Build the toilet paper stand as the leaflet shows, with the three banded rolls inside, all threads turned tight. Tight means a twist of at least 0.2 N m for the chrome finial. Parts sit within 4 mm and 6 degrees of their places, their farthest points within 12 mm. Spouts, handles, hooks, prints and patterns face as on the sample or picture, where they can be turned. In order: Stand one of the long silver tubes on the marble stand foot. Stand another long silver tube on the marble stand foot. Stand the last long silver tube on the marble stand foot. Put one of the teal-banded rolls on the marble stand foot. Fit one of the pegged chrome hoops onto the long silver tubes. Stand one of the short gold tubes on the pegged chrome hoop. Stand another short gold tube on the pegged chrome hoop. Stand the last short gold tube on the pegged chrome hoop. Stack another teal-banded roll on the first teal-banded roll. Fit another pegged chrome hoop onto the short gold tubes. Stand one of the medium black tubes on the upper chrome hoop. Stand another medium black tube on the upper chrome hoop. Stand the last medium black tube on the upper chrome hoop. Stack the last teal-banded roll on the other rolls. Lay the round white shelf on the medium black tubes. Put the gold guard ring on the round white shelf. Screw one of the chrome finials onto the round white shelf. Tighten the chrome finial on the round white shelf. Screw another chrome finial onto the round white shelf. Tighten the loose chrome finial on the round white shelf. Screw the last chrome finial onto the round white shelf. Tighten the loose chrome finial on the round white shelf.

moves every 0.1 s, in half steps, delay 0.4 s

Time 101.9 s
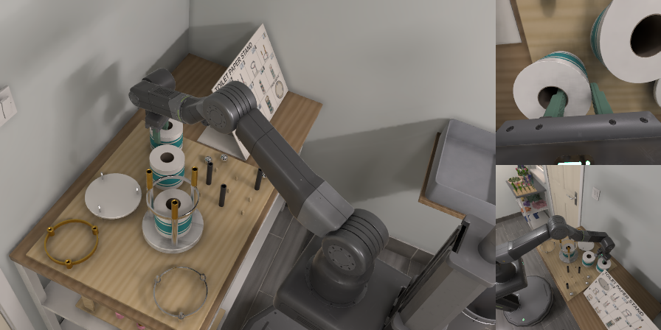C550 R464808536500600500460500408038e514705471

hold
hold
hold
hold
R500482498
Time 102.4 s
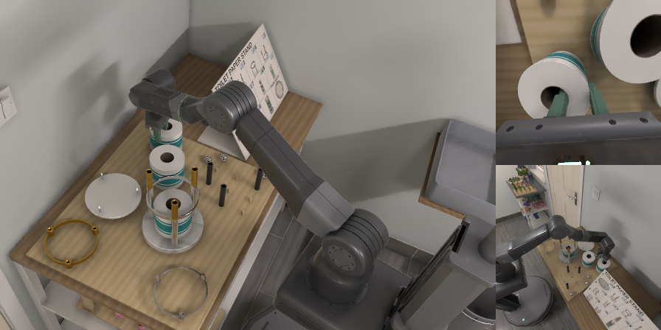C550 R464808536500600500460500408031e514705471

R500464498
R500436498
R503414497
R501398494
R502396490
R505396481
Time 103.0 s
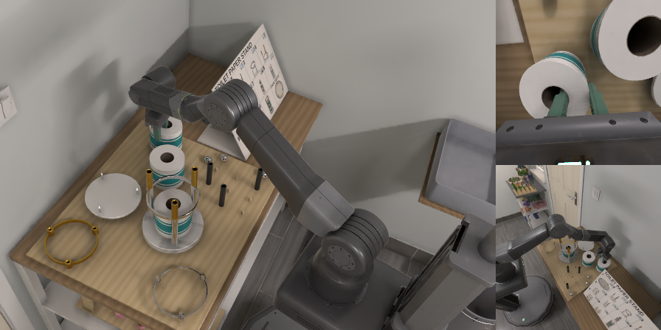C550 R464805536500600500460500408031e515703470

R506398468
R507406452
R511414439
R514426425
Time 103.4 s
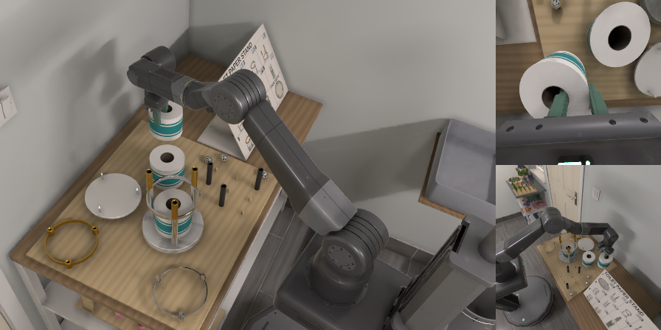C550 R464784535500600500460500408031e518691467

R514438415
R516450407
R517458403
R518464401
